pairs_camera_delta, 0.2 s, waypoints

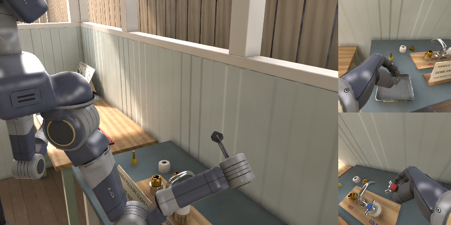R 160 198 954, -42 46 78, 80 -21 56, 12, tips 15 27 124, 15 64 125, 6 45 62, -10 43 55, -22 42 51. L -316 158 1340, 40 89 -24, -81 21 -55, 4, tips 15 -35 125, 24 -54 126, 6 -55 125, -10 -43 56, -22 -42 51. Base. Camera 740, 0 -94 -35

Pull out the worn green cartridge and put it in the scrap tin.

R: position x=+0 y=+0 z=+0 grip=-12 thumb thumb_x=+5 thumb_y=+38 thumb_z=-17 index index_x=+8 index_y=-39 index_z=-22 middle middle_x=+0 middle_y=+0 middle_z=+0 ring ring_x=+0 ring_y=+0 ring_z=+0 little little_x=+0 little_y=+0 little_z=+0 | L: position x=+0 y=+39 z=+13 rotation rx=-0.3 ry=-0.4 rz=-0.3 grip=-4 thumb thumb_x=+2 thumb_y=-15 thumb_z=-5 index index_x=-2 index_y=+10 index_z=-4 middle middle_x=-1 middle_y=+6 middle_z=-3 ring ring_x=+0 ring_y=+0 ring_z=+0 little little_x=+0 little_y=+0 little_z=+0 | base forward=+0 left=+0 turn_left=+0.0
